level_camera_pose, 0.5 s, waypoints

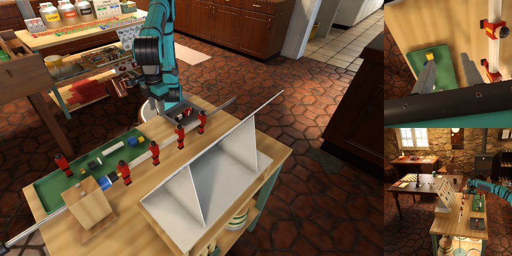R -133 476 640, 0 100 0, 70 0 -72, 43. Base. Camera 672, 0 66 75, 100 0 0
R467619410500600500570500428043 B500500500

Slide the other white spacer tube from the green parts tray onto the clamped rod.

R419649403500600500570500428043
